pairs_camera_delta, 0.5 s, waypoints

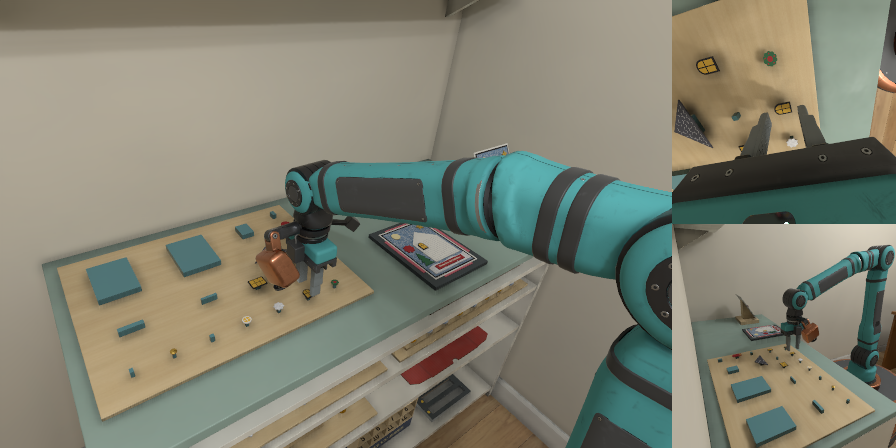R -56 121 869, -8 83 55, 59 48 -65, 38. Camera 1417, 8 -83 -55

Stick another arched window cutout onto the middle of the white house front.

position x=-3 y=+16 z=+14 rotation rx=+0.1 ry=+0.4 rz=+0.1
